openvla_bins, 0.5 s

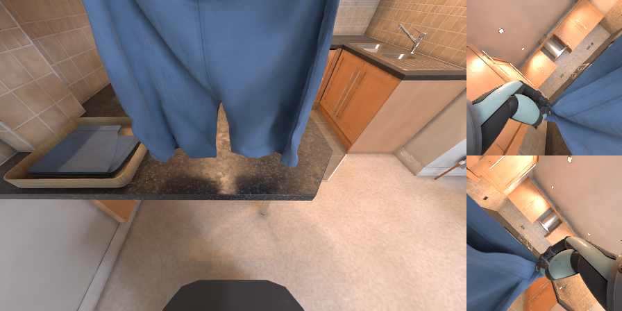R 143 -301 162, 4 15 99, 7 -99 14, 0, tips 16 39 102, 19 47 106, 6 43 104. L -194 -302 163, 0 14 99, 0 99 -14, 0, tips 11 -40 101, 19 -47 105, 3 -46 104. Base. Head 0 39. Camera 1363, 0 -69 -73

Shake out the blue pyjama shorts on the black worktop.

128 128 128 128 128 128 0 128 128 128 128 128 128 128 128 128 128 128 128 128 128 128 0 128 128 128 128 128 128 128 128 128 128 128 128 128 128
